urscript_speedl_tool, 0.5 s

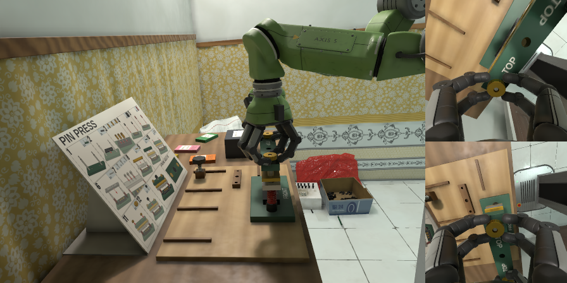R 126 272 822, 0 100 0, 96 0 -29, 18, tips 18 -17 131, 18 17 130, -18 17 131, -18 -17 130. L 104 273 665, 0 100 -1, 92 0 39, 18, tips 18 17 130, 18 -17 130, -18 -17 130, -18 17 131. Base. Camera 420, -3 31 95, 100 9 0

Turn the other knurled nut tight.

speedl(in_tool([-0.001, 0.001, 0.000, -0.01, 0.00, -2.07]), a=5) # right
rq_move(239) # right
set_thumb([0.000, 0.010, 0.000]) # right
set_index([0.000, -0.010, 0.002]) # right
set_middle([0.000, -0.010, 0.000]) # right
set_ring([0.000, 0.009, 0.002]) # right
speedl(in_tool([0.000, -0.001, 0.000, -0.02, 0.01, -2.06]), a=5) # left
rq_move(239) # left
set_thumb([0.000, -0.010, 0.000]) # left
set_index([0.000, 0.010, 0.000]) # left
set_middle([0.000, 0.009, 0.000]) # left
set_ring([0.000, -0.010, 0.000]) # left
set_base([0.000, 0.000, 0.000])
